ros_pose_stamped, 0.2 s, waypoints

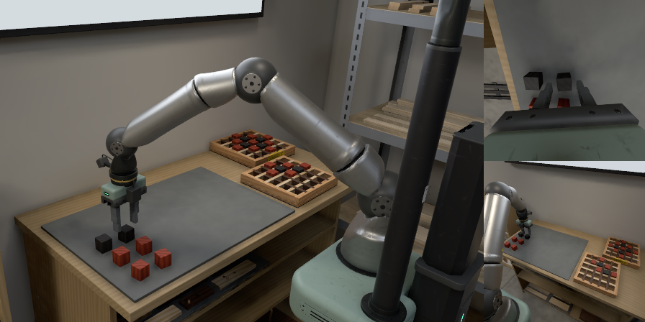R 579 309 861, 0 0 -100, 13 -99 0, 48. Camera -338 930 1530, 60 -69 -40, -74 -67 6
pose: {position: {x: 0.5793, y: 0.3092, z: 0.8610}, orientation: {x: 0.998, y: 0.065, z: 0.000, w: 0.001}}
gripper: {position: 0.0477}

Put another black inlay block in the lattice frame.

pose: {position: {x: 0.5791, y: 0.3090, z: 0.8472}, orientation: {x: 0.998, y: 0.066, z: 0.000, w: 0.001}}
